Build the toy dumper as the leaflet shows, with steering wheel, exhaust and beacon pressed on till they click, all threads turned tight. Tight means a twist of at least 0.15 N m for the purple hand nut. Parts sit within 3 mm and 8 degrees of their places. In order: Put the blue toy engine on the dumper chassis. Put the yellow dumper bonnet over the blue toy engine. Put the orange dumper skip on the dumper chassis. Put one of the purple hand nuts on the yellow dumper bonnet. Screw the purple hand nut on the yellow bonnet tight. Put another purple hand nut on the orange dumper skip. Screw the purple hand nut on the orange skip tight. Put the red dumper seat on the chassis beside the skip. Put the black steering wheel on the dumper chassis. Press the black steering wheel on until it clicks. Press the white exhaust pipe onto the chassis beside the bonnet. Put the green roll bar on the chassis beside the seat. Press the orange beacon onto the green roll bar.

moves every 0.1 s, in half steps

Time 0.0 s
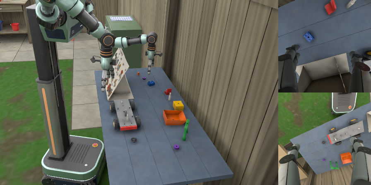C531 R464655535500600500516500599126t500425646i512574647m488574647e409540519 L528698674500600500484500401126t500575645i512426647m488426647e450652688

R498498502 L498498502
B500500503
B501499509
B502498519
B502497529
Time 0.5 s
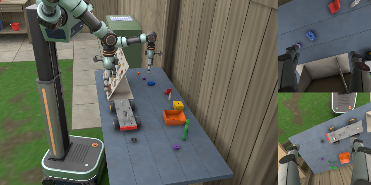C531 R468655537500600500513500599126t500425646i512574647m488574647e413540520 L527698679500600500487500401126t500575645i512426647m488426647e450652689

R498498502 B503496539
B504495548
B505494555
B505493564
B505492569
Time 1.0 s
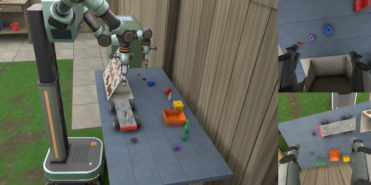C531 R488655553500600500494500600126t500425646i512574647m488574647e435540525 L519698704500600500506500400126t500575645i512426647m488426647e442652698

B506492575
B506492579
B507492584
B507491586
B507491586
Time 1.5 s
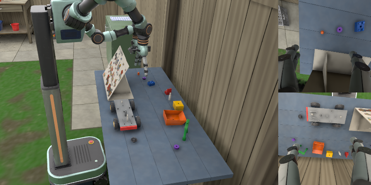C531 R511655584500600500465500594126t500425646i512574647m488574647e468540542 L498698737500600500535500406126t500575645i512426647m488426647e426652710

B507491586
B507491587
B507491583
B507492578
B506493574
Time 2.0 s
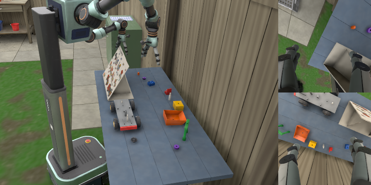C531 R525655621500600500440500580126t500425646i512574647m488574647e496540568 L468698764500600500560500420126t500575645i512426647m488426647e407652716

B506493569
B505494561
B505494555
B503495545
B502496536
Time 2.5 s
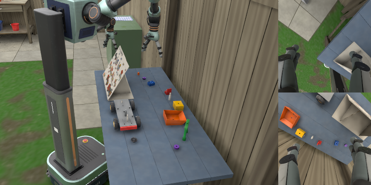C531 R528655647500600500425500566126t500425646i512574647m488574647e511540591 L444698776500600500575500434126t500575645i512426647m488426647e392652717

B502497527
B501498517
B501499508
hold
hold
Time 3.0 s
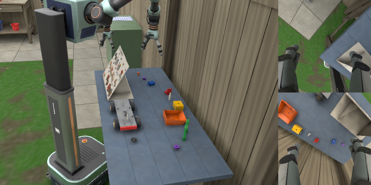C531 R528655653500600500422500563126t500425646i512574647m488574647e514540598 L438698778500600500578500437126t500575645i512426647m488426647e388652717

hold
hold
R498508502505490486500t500508500i500492500m500492500
R497518508512478475500t500512500i500488500m500488500
R493522509515472469500t500511500i500489500m500489500
R495522510517472468500t500509499i500490499m500490499
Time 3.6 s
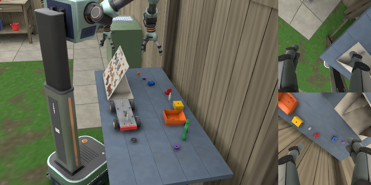C531 R528658655513599507416507553110t500436646i512563647m488563647e515542596 L438698778500600500578500437126t500575645i512426647m488426647e388652717

R498532520511460471500t500507500i500489500m500489500
R503556534498434478500t500506500i500489500m500489500
R506574547485414487500t500506500i500488500m500488500
R502556538487434493500t500507500i500489500m500489500
R498524518494470497500t500507500i500489500m500489500
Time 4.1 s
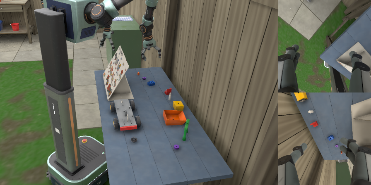C531 R529672663522596516402522504084t500446646i512547647m488547647e516544618 L438698779500600500578500437126t500575645i512426647m488426647e388652717

Rt500508500i500488500m500488500
R497494490502500500500t500508500i500495500m500495500
Rt500509500i500495500m500495500
Rt500509500i500497500m500497500
Rt500509500
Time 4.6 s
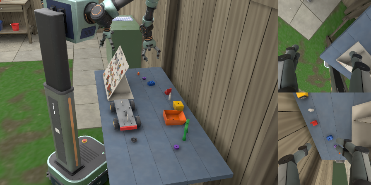C531 R529672662522596517402522501062t500458646i512537647m488537647e516544618 L438698778500600500578500437126t500575645i512426647m488426647e388652717

Rt500505499i500493499m500493499
Rt500501500i500499500m500499500
Rt500502500
hold
R496498496502504502500
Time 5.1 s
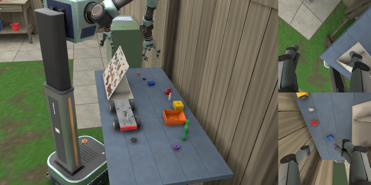C531 R529672663522596517402522501054t500463646i512534647m488534647e516544618 L438698778500600500578500437126t500575645i512426647m488426647e388652717

R494498497502506504500
R494498499503508506500
R492498501505510507500
R490498499505512509500
R488496499507514511500
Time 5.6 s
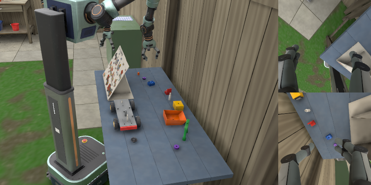C531 R528672663518597518402516509053t500464646i512534647m488534647e517545615 L438698778500600500578500437126t500575645i512426647m488426647e388652717

R488496501509516513500
R488496503511518515500
R487494505511522515500
R485492507512524517500
R483492510514524519500
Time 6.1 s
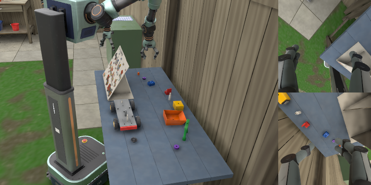C531 R525671664509597524404502527053t500464646i512534647m488534647e519547607 L438698778500600500578500437126t500575645i512426647m488426647e388652717

R483490512516526522500
R484486517518528524500
R486484519520530524500
R488480521522532526500
R490478525523534528500
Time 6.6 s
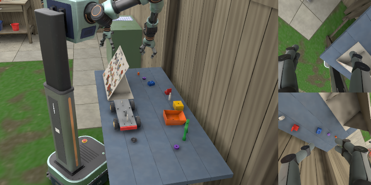C531 R522668669497592539416476549053t500464646i512534647m488534647e521552596 L438698778500600500578500437126t500575645i512426647m488426647e388652717

R491474527525536529500
R495470530527538529500
R499466530527538529500
R505464529529540531500
R511460529531542531500
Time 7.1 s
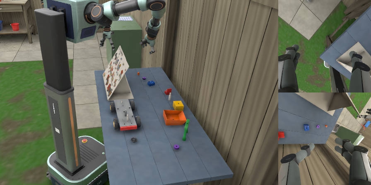C531 R522660678491578562446444563053t500464646i512534647m488534647e522560584 L438698778500600500578500437126t500575645i512426647m488426647e388652717

R517458528531544533500
R524458524531544533500
R530458521533546535500
R534458517533546535500
R539462512531546537500
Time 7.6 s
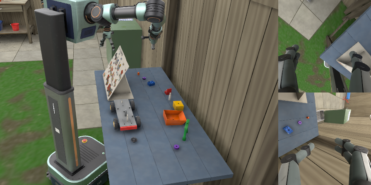C531 R530650685500556583492417556053t500464646i512534647m488534647e521573571 L438698778500600500578500437126t500575645i512426647m488426647e388652717

R542466504529546537500e488562459
R546472500528548541500e484568458
R549476495528552545500e482576460
R547486490527550549500
R539494488524544546500
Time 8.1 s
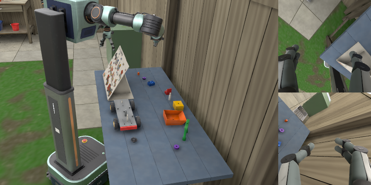C531 R543644686519539590541413528053t500464646i512534647m488534647e517589562 L438698778500600500578500437126t500575645i512426647m488426647e388652717

R536502485521544548500e478574478
R528510485519540550500e476576482
R519518486519538552500e471580485
R511524487519534554500
R501528492517530556500
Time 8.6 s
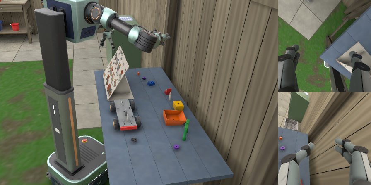C531 R551648683534535587580440493053t500464646i512534647m488534647e510608557 L438698778500600500578500437126t500575645i512426647m488426647e388652717

R490532497516526558500
R482532504516522558500
R473534509516520562500
R464534517516516564500
R459534524512512561500
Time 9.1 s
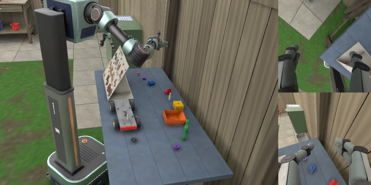C531 R546657685531541586595491470053t500464646i512534647m488534647e502628560 L438698778500600500578500437126t500575645i512426647m488426647e388652717

R461532528507510553500
R467532531502506544500
R475534532494506538500
R485536531487506529500
R493540527480508520500
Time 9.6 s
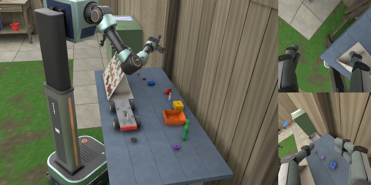C531 R539667693519551584589527463053t500464646i512534647m488534647e492647573 L438698778500600500578500437126t500575645i512426647m488426647e388652717

R500542520474510516500
R505538515473512511500
R507534511473514511500
R507530507471516509500
R506524503471516509500
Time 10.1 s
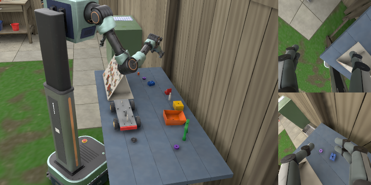C531 R541677697520571568581527448053t500464646i512534647m488534647e487657592 L438698778500600500578500437126t500575645i512426647m488426647e388652717

R504522502471516509500
R500516502473516509500
R496512500475516510500
R492508499475516510500
R490504499477516508500
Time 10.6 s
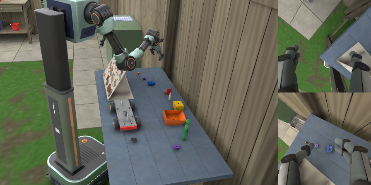C531 R541682697521586546571519432053t500464646i512534647m488534647e484660609 L438698778500600500578500437126t500575645i512426647m488426647e388652717

R488498499479514508500
R486496499481514508500
R484494498481512508500
R484494498483512508500
R484492498485510507500
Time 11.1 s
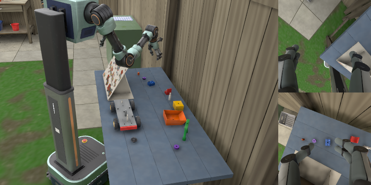C531 R538682696519594529561512421053t500464646i512534647m488534647e482659622 L438698778500600500578500437126t500575645i512426647m488426647e388652717

R484492498487510505500
R486492499489508505500
R488492499491506505500
R490492499494504503500
R492494499494504501500
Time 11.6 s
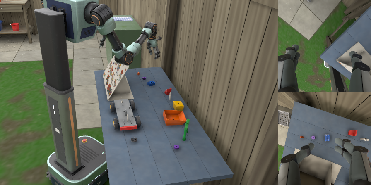C531 R535681696516597519555507417053t500464646i512534647m488534647e480658629 L438698778500600500578500437126t500575645i512426647m488426647e388652717

R494496499
hold
hold
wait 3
R496496498
hold
